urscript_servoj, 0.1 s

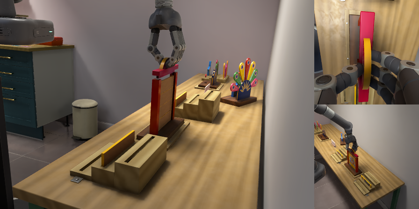R joints -39 37 -48 111 25 48 -19, 599 -9 270, 12 -5 -99, 92 -38 13, 6, tips 0 -17 176, 30 13 178, 0 13 177, -30 13 178. Torso joints 863. Base. Camera 527 -975 386, 5 96 -28, 100 -3 6
servoj([-0.6736, 0.6466, -0.8313, 1.9312, 0.4320, 0.8351, -0.3351])
rq_move(244)
set_thumb([0.000, -0.017, 0.176])
set_index([0.030, 0.013, 0.178])
set_middle([0.000, 0.013, 0.177])
set_ring([-0.030, 0.013, 0.178])
set_torso([0.863])
set_base([0.000, 0.000, 0.0000])

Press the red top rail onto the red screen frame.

servoj([-0.6660, 0.6549, -0.8214, 1.9317, 0.4440, 0.8242, -0.3378])
rq_move(255)
set_thumb([0.000, 0.005, 0.166])
set_index([0.030, 0.000, 0.173])
set_middle([0.000, 0.004, 0.173])
set_ring([-0.030, 0.001, 0.173])
set_base([0.000, 0.000, 0.0005])
